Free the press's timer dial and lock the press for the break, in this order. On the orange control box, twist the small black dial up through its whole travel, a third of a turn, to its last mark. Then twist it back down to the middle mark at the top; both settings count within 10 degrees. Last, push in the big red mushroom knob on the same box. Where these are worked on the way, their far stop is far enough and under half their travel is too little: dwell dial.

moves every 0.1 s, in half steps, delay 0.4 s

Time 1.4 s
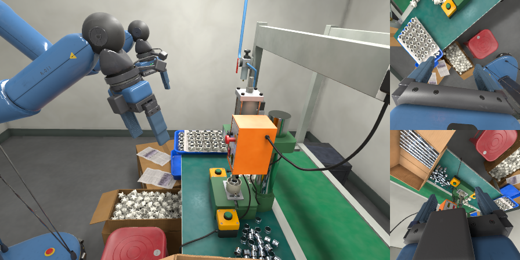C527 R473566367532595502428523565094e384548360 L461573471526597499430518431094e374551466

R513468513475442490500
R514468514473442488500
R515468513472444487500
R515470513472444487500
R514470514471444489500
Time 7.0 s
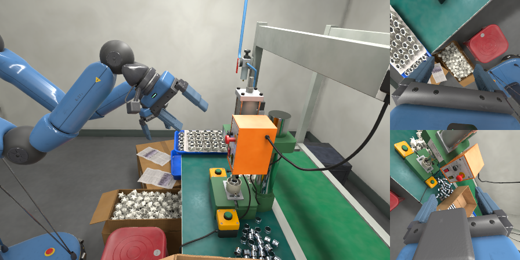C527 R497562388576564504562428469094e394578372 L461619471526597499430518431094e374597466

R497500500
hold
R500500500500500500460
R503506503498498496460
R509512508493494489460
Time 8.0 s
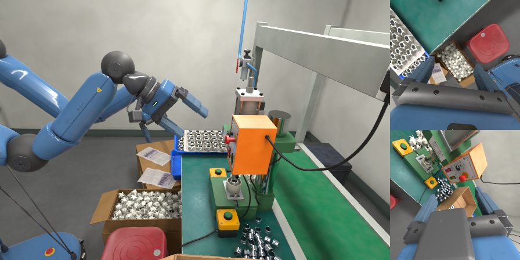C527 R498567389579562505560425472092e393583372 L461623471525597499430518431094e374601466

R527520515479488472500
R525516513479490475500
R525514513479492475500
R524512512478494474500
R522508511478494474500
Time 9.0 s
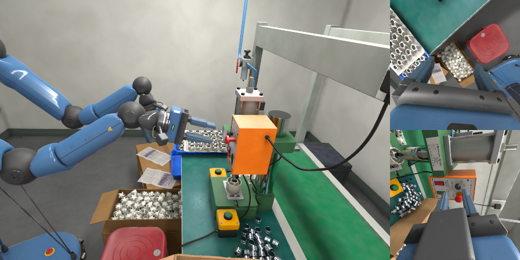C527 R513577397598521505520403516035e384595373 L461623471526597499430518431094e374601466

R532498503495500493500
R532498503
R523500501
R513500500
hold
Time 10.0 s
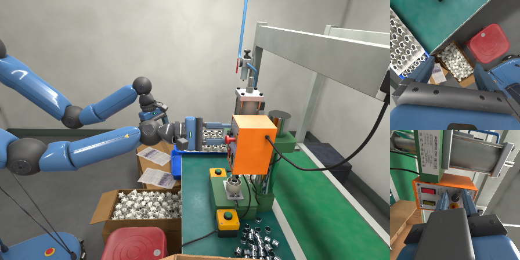C527 R525578399600500506498406534035e390587374 L461623471526597499430518431094e374601466

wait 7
R498496499
hold
hold
R500496500503500500500
R499496502517500501500
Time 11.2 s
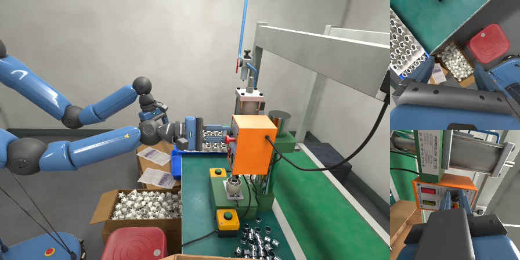C527 R525578399600500506498406534021e390587374 L461623471526597499430518431094e374601466

R499496502536500501500
R499494502557500503500
R498494499577500504500
R498494499589500506500
R498494499594500506500
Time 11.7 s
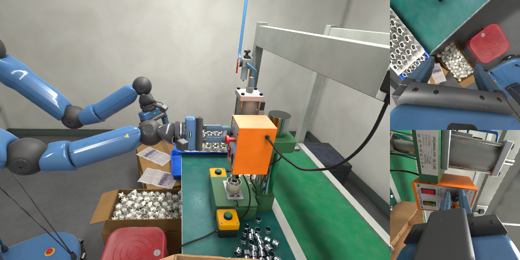C527 R525578399600500506498404529021e390587374 L461623471526597499430518431094e374601466

R498494499594500506500
R498496499594500506500
R498496499594500506500
R500496497594500506500
R500498497593500504500
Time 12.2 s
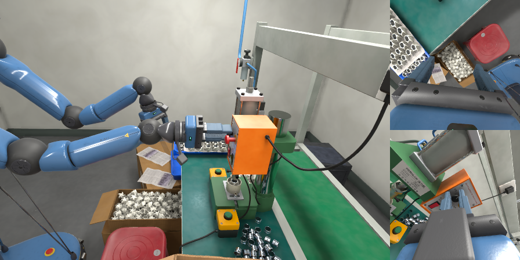C527 R525577399600500506503410457021e390587374 L461623471525597499430518431094e374601466

R498498499586500503500
R498498499567500504500
R498498499547500503500
R499498502523500501500
R499498502
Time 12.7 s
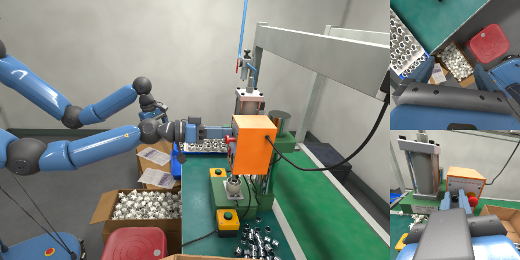C527 R525576398600500506506478403021e390587374 L461623471526597499430518431094e374601466

R499498502500500500500
hold
R499498502500500500500
R499498502497500500500
R499498502483500499500
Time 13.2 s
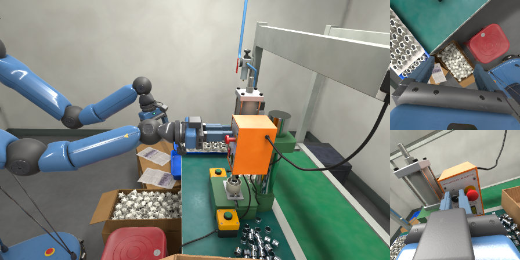C527 R525576398600500506506516401021e390587374 L461623471526597499430518431094e374601466

R497498503463500498500
R499498504437500497500
R499500504417500493500
R499500504410500493500
R499500504411500494500
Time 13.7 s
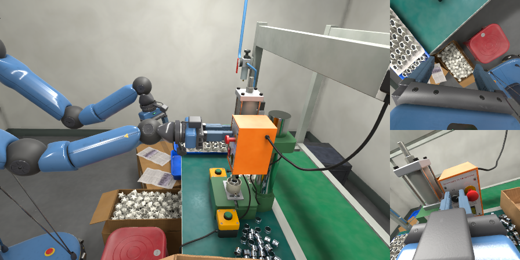C527 R525576398600500506506510401021e390587374 L461623471526597499430518431094e374601466

R497500503430500496500
R499500502453500497510
R499498502474500500500
hold
hold
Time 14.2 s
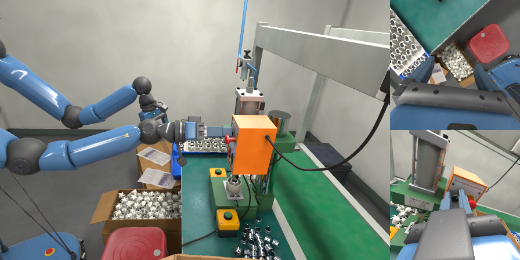C527 R525576399600500506505440420021e390587374 L461623471526597499430518431094e374601466

hold
R498502499500500500500
hold
hold
R500498500
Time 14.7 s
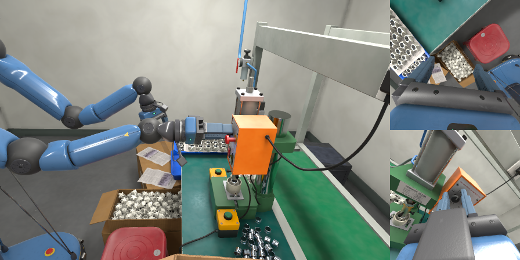C527 R525576399600500506504423436031e390587374 L461623471526597499430518431094e374601466

hold
hold
R486500498
R471500497500500500469
R464500496
R462498492
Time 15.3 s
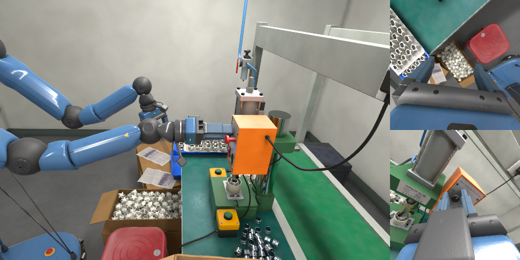C527 R525577399600500506504423436031e390587374 L461623471526597499430518431094e374601466

R468498482
R482500469
R496500461
R505500460
R513498472
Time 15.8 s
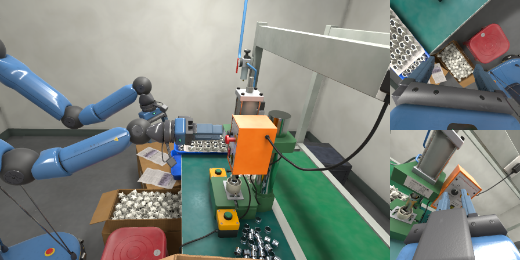C527 R517577397600500506504423436029e385594373 L461623471526597499430518431094e374601466

R520500485
R521498494
R518500500
R517498501
R517500501
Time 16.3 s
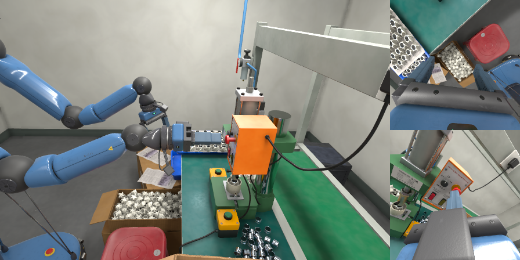C527 R518577389600500506504423436000e383597368 L461623471526597499430518431094e374601466

R512500502
hold
hold
R493500499502500501540
R477500496501500506540
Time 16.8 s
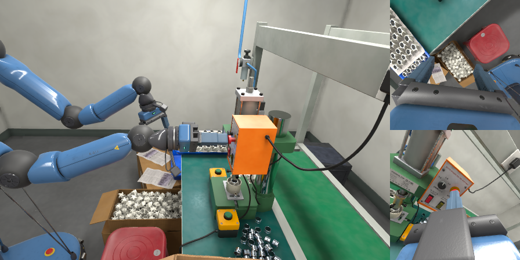C527 R522577388600500506504423436000e387593368 L460623471526597499430518431094e374601466

R465504495499500517540
R458504494497500529540
R455502494497500534540
R457504493497500534540
R461506491497500534540 L502500501
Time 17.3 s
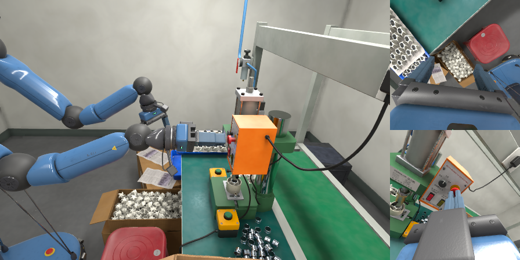C527 R519577388600504506507424436012e385595368 L461623471525597499430518431094e374601466

R463506488499500536532
R463502488499500536500
R462500486497500534500 L498498499
R467498486497500529500
R476498491498500522500
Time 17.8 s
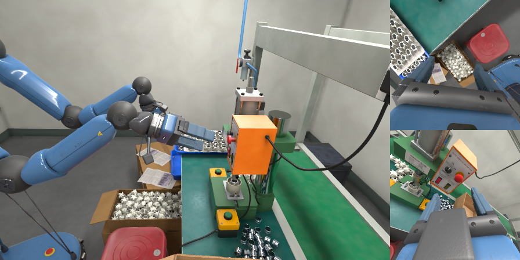C527 R508578386595532505528427437076e384597368 L461623471526597499430518431094e374601466

R488500495 L500500500
hold
hold
hold
hold
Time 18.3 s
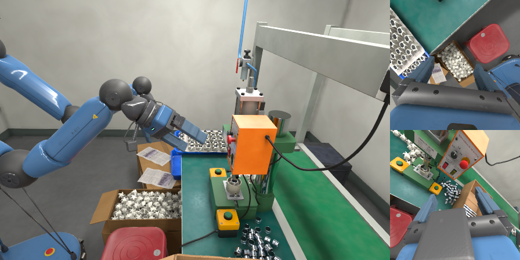C527 R499578383581558505548437439094e388592368 L461623471526597499430518431094e374601466

hold
hold
hold
hold
hold
